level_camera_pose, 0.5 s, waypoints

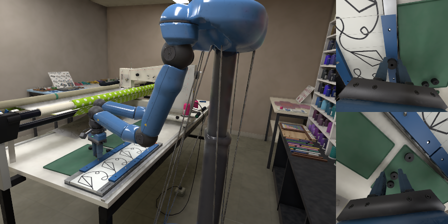R -391 508 1195, 1 100 0, 47 0 -88, 34. L -346 504 993, 0 100 0, -79 0 61, 25. Base. Camera 1422, 1 25 97, 100 -5 0
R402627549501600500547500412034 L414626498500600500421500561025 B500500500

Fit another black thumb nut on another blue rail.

R396632545500600500559500419034 L414626498500600500421500561016
